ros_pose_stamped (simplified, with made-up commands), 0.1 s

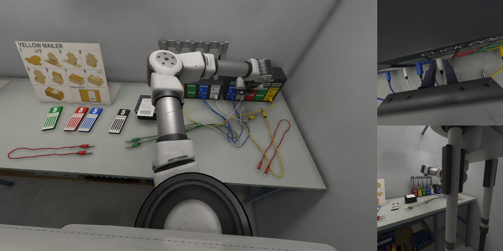R 836 -234 87, 50 -1 -87, -1 -100 1, 23. Base. Head 4 54. Camera 243 5 584, 59 4 -81, 6 -100 0
pose: {position: {x: 0.8362, y: -0.2343, z: 0.0871}, orientation: {x: 0.966, y: -0.002, z: 0.259, w: 0.004}}
gripper: {position: 0.0227}
base: {forward: 0.0000, left: 0.0000, turn_left: 0.000}
head: {pan: 0.063, tilt: 0.944}

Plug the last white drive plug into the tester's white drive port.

pose: {position: {x: 0.8253, y: -0.2305, z: 0.1060}, orientation: {x: 0.966, y: 0.008, z: 0.259, w: 0.001}}
base: {forward: 0.0002, left: 0.0000, turn_left: 0.000}
head: {pan: 0.060, tilt: 0.942}
